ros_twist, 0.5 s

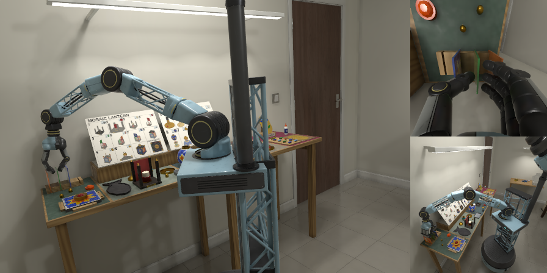R 914 -284 119, 10 7 -99, 80 59 12, 14, tips 0 -20 176, 30 17 178, 0 17 178, -30 18 179. Base. Camera 20 1085 502, 5 -98 -20, -100 -4 -9

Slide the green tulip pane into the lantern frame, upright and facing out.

twist: {linear: {x: 0.000, y: 0.000, z: -0.001}, angular: {x: 0.00, y: 0.00, z: 0.00}}
gripper: {position: 0.002}
thumb: {thumb_x: 0.000, thumb_y: 0.016, thumb_z: 0.000}
index: {index_x: 0.000, index_y: -0.015, index_z: 0.000}
middle: {middle_x: 0.000, middle_y: -0.015, middle_z: 0.000}
ring: {ring_x: 0.000, ring_y: -0.017, ring_z: 0.000}
cmd_vel: {linear: {x: 0.000, y: 0.000}, angular: {z: 0.000}}
